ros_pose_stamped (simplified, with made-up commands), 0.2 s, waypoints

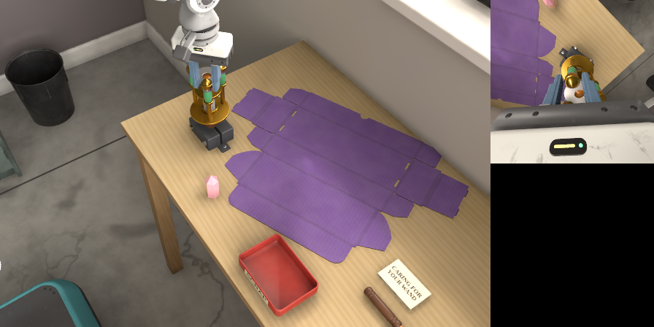R 680 -31 201, 1 0 -100, -65 76 -1, 31. Camera 292 -730 926, 36 51 -78, 82 -58 -1
pose: {position: {x: 0.6800, y: -0.0311, z: 0.2006}, orientation: {x: -0.344, y: 0.939, z: -0.002, w: 0.004}}
gripper: {position: 0.0314}

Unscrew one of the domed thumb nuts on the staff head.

pose: {position: {x: 0.6802, y: -0.0312, z: 0.2013}, orientation: {x: -0.128, y: 0.992, z: 0.002, w: 0.004}}
gripper: {position: 0.0164}
